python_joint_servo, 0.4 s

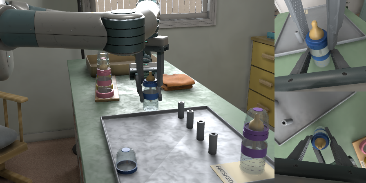R joints 88 35 -83 103 88 -94 -156, 610 -158 111, 3 2 -100, -69 72 0, 67. L joints 80 18 -100 83 138 -33 111, 609 -164 51, -13 -86 -50, -99 15 0, 56. Torso joints 609. Base. Camera 259 -1221 442, 26 91 -31, 96 -28 -2
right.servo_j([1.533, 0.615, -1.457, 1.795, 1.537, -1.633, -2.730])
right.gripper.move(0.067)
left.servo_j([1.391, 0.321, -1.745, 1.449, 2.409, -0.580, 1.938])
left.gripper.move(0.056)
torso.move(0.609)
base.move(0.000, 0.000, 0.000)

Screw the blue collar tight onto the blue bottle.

right.servo_j([1.540, 0.592, -1.466, 1.765, 1.556, -1.663, -2.736])
right.gripper.move(0.047)
left.servo_j([1.392, 0.320, -1.746, 1.450, 2.409, -0.580, 1.939])
left.gripper.move(0.050)
